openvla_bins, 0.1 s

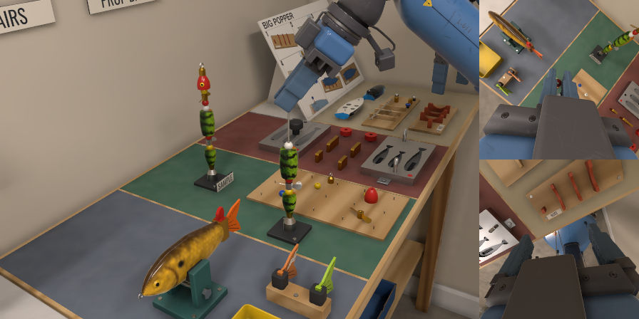R 514 -185 1102, 6 89 46, 80 -31 51, 94. L 71 -93 694, -57 71 41, 7 -46 89, 12. Base. Camera 489, -6 -89 -46

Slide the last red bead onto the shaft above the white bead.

128 128 128 128 128 128 255 129 137 133 128 128 128 22 128 128 128
